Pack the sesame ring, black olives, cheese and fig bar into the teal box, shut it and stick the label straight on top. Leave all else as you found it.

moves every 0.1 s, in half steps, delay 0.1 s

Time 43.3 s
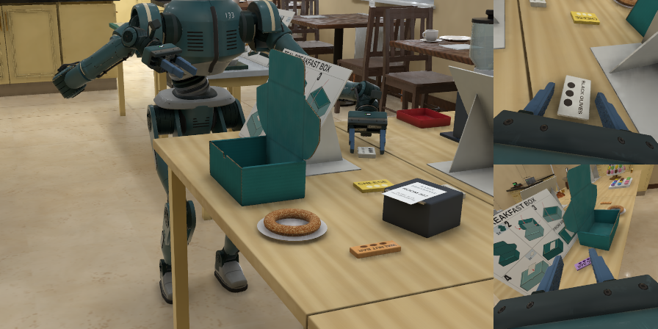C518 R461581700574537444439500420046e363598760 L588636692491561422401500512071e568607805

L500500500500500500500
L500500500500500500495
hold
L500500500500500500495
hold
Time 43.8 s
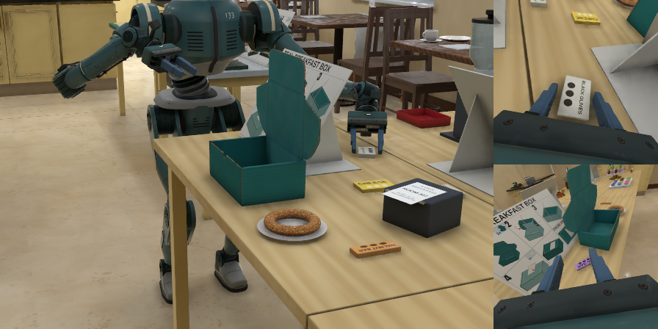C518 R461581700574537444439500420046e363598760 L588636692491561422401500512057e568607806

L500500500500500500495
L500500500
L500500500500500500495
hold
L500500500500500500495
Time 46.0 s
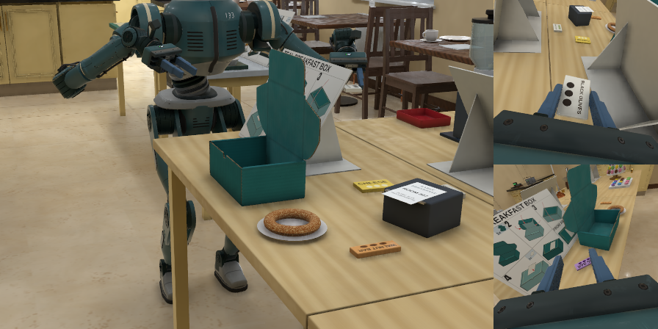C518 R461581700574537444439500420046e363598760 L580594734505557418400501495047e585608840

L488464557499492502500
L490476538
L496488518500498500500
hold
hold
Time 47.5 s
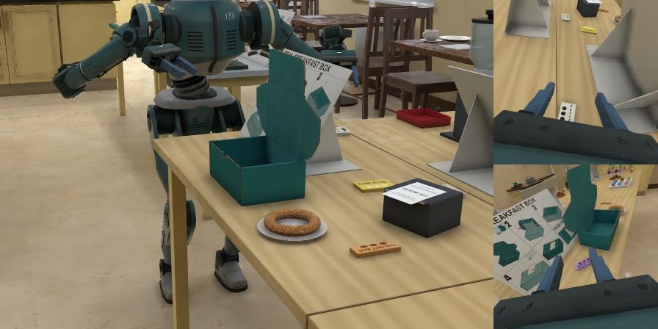C518 R461581700574537444439500420046e363598760 L577607748509564424401501489072e583610853

L499600517514500501500
L499594517513498503500
L499580514512498501500
L499558512509500502500
L499534507
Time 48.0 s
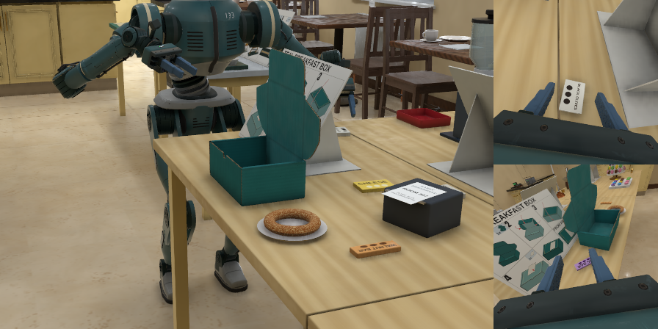C518 R461581700574538444439500420046e363598760 L577627752508571430401500489072e579614860

L500516503503500500500
hold
hold
hold
L501512488
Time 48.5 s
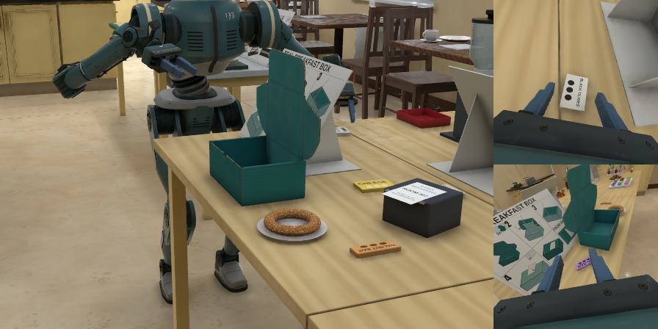C518 R461581700574537444439500420046e363598760 L577629752508572431401500489072e579614861

L503528477
L502534478
L503530487499500502500
L501518496
hold
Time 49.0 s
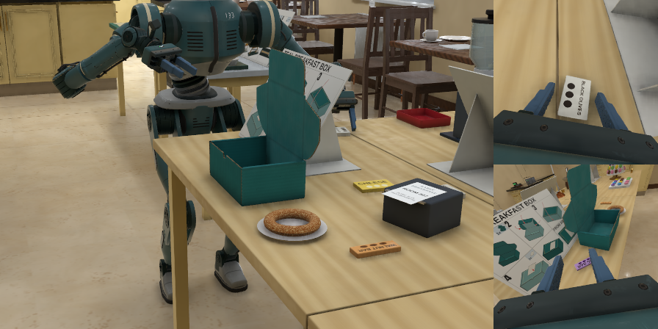C518 R461581700574538444439500420046e363598760 L577636748507572431401499489072e577617858

L500500500
L500500500500498500495
hold
L500500500500500500495
hold
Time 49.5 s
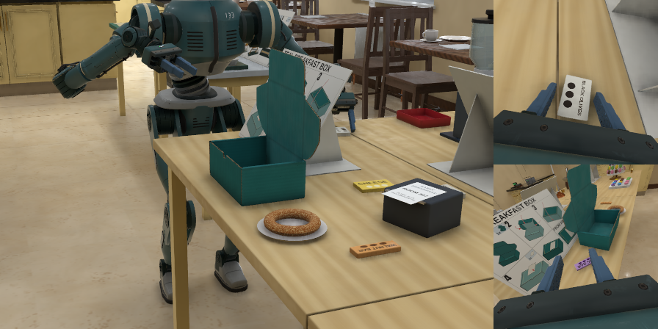C518 R461581700574537444439500420046e363598760 L577636748508572431401499488062e576617858

L500500500500500500495
hold
L500500500500500500495
hold
L500500500500500500495
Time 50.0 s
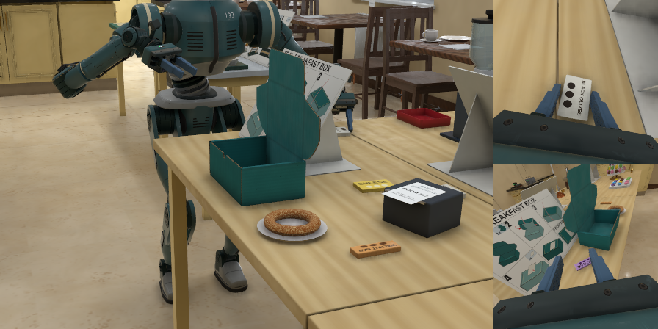C518 R461581700574537444439500420046e363598760 L577636748508572431401499488052e576617858

hold
L500500500500500500495
hold
L500496500500500500495
L500474500
L500446500498500499500
L502420501496500499500
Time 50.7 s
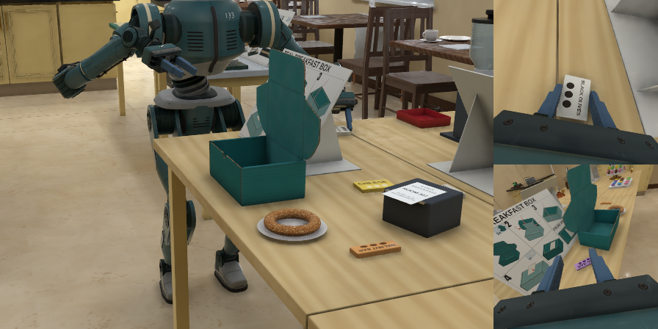C518 R461581700574538444439500420046e363598760 L577630748508571430401500488047e578616857

L502406501496500499500
L500396500496500499500
L500394500493500499500
L500400500493500499500e520474465
L503408500493500499500e517476465
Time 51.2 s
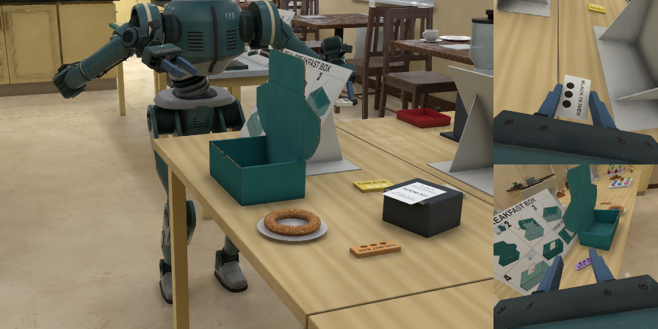C518 R461581699574537444439500420046e363598760 L577607748509568427401500488047e584608850

L501428498
L500452500497500500500
L500476500
hold
hold
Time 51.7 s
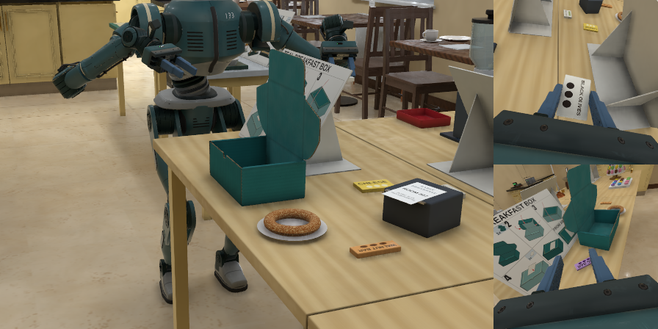C518 R461581700574537444439500420046e363599760 L578593748509566425401500488047e587605845

hold
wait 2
B500499501
B500497502
B499495504
B498494505
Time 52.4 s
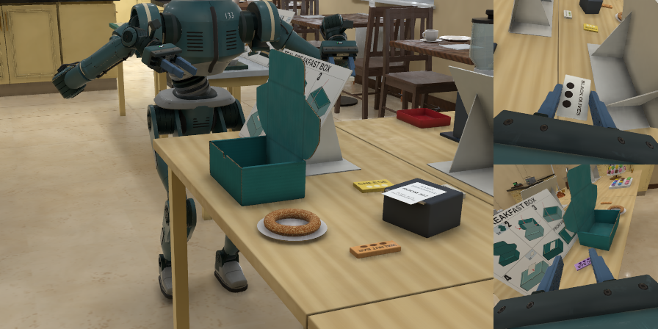C518 R461581699574538444440500420046e363598759 L577593748509566425401499487047e586605846

B498492507
B498490509
B498488511
B498486512
B497484513
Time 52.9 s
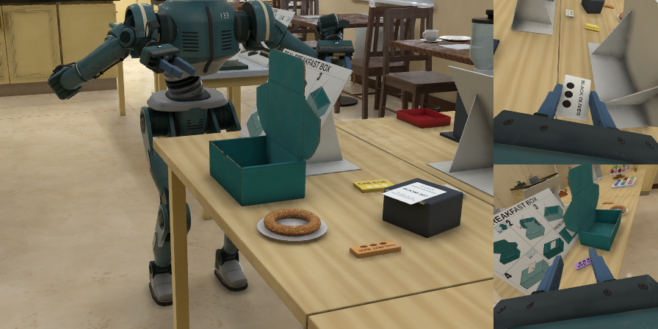C518 R461581698576538447443500418046e360598755 L575593751512566425401499484047e580605849

B497482515
B496480516
B496479518
B496477519
B496476521
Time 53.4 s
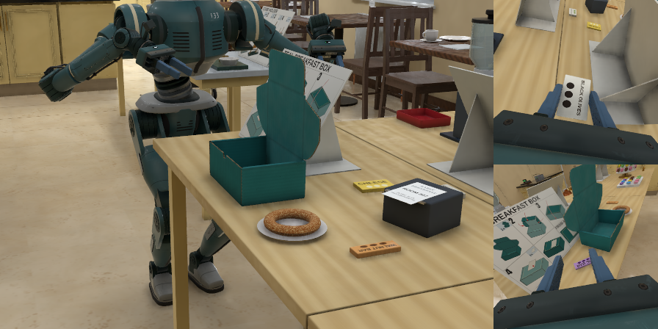C518 R458581696579538452448500414046e355598747 L569593757517566426403499477047e569605854

B496474522
B495473523
B495471524
B494470526
B494468527
